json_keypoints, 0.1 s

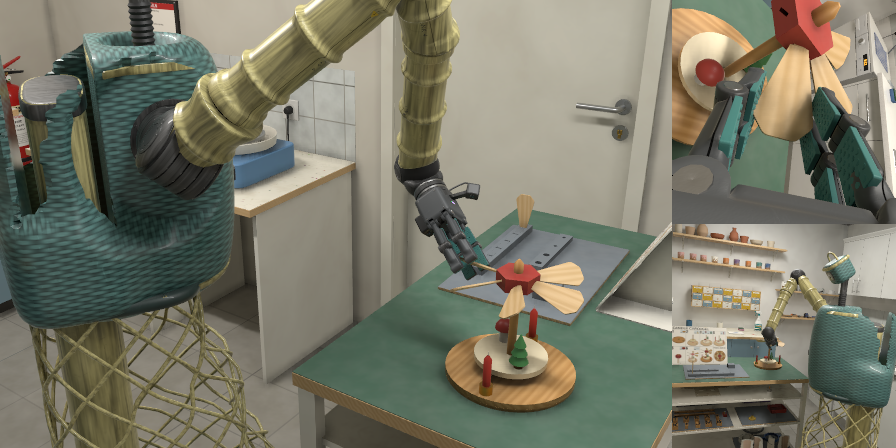R 529 -433 1067, 4 -85 -52, -73 -38 57, 42. Base. Camera -107 -1533 1667, 31 87 -39, 94 -34 -2
{"arm": {"points": [523.5, -330.2, 1129.7, 551.2, -420.8, 1049.9, 506.5, -444.5, 1085.1]}, "base": [0.0, 0.0, 0.000]}

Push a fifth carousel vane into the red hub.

{"arm": {"points": [532.4, -329.1, 1129.4, 563.6, -417.3, 1043.8, 503.0, -446.1, 1090.5]}, "base": [0.0, 0.0, -0.001]}
